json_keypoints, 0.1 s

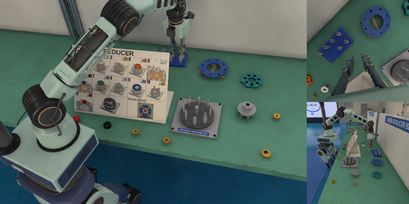R 663 -159 131, 6 -1 -100, -19 -98 0, 28. Base. Camera -341 -643 1024, 57 37 -74, 47 -88 -8
{"arm": {"points": [656.5, -157.0, 250.9, 667.9, -135.3, 131.0, 658.7, -182.2, 131.2]}, "base": [0.0, 0.0, 0.000]}

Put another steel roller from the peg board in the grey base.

{"arm": {"points": [688.4, -116.8, 228.8, 701.7, -94.6, 109.2, 692.5, -141.5, 109.0]}}
